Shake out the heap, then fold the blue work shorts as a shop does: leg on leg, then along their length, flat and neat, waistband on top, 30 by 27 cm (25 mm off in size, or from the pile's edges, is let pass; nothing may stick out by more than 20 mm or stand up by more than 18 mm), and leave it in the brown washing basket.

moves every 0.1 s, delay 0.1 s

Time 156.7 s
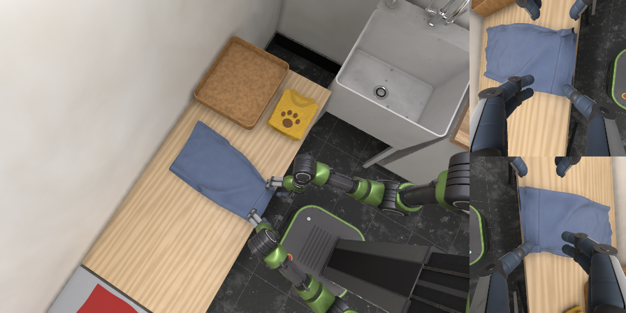C577 R540813289441581491425450543044t500469646i512530647m488530646e641770276 L524813262479580555575550457043t500531646i512471647m488470646e586770181

hold
hold
hold
hold
R501503499 L501503499
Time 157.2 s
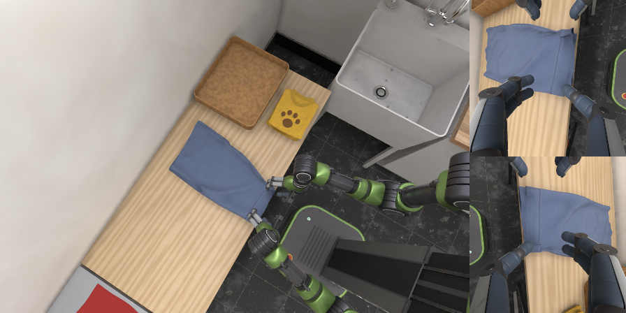C577 R540813289441580491425450543044t500469646i512530647m488530646e642770276 L524813262478580555575550457043t500531646i512471647m488470646e586770181

R501507498 L502507499
R502512498 L502512499
R501517497 L502517499
R501521497 L502520499
R501523497 L502523498
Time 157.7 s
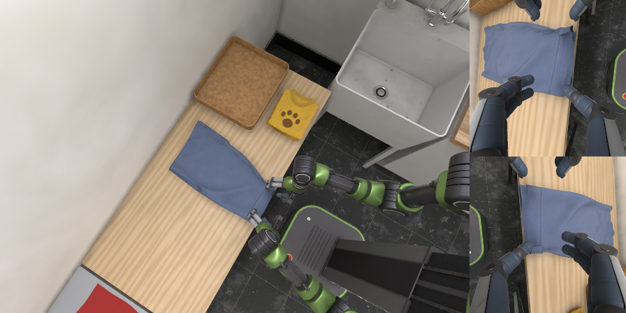C577 R540817289441581491425450543044t500469646i512530647m488530646e642770276 L525817262478580555575550457043t500531646i512471647m488470646e587770180

R501524498 L502524498
R501524498 L502525499
R501525498 L502525499
R501525498 L502525499
R501525498 L501524499
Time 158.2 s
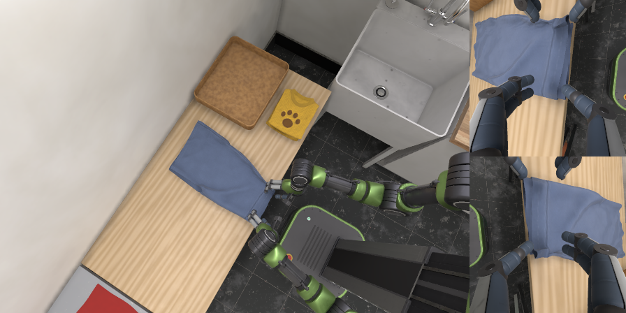C577 R540826288441580491425450543044t500469646i512530647m488530646e643770276 L525826262478580555575550457043t500531646i512471647m488470646e587770180

R501524499 L501524499
R501525499 L501524499
R500524499 L501525499
R500523499 L501524500
R500521499 L500522500
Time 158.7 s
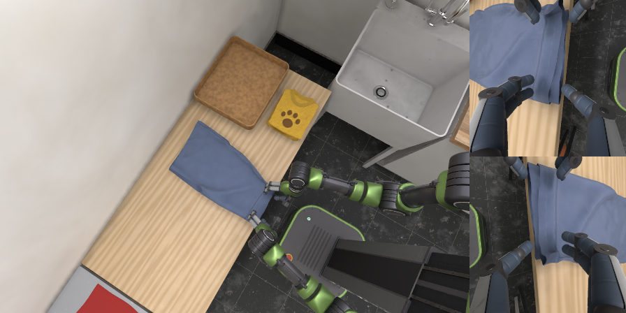C577 R540836288441581491425450543044t500469646i512530647m488530646e642770276 L525836262478580555575550457043t500531646i512471647m488470646e586770180

R500518500 L500518500
R500515500 L500514500
hold
L500504500
hold
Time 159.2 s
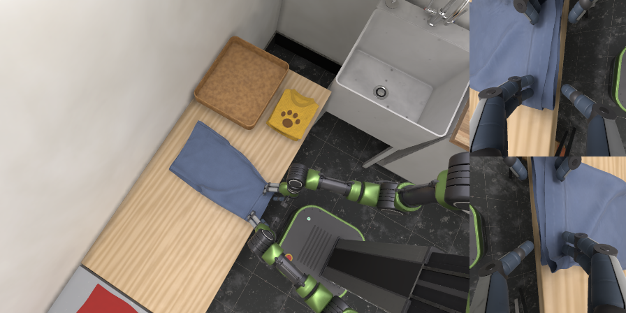C577 R540842288441580491425450543044t500469646i512530647m488530646e640770277 L525842262478580555575550457043t500531646i512471647m488470646e585770181

hold
hold
R501500500
hold
L501500499
R501500500
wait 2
Lm500499501
R501501500 L500501499
hold
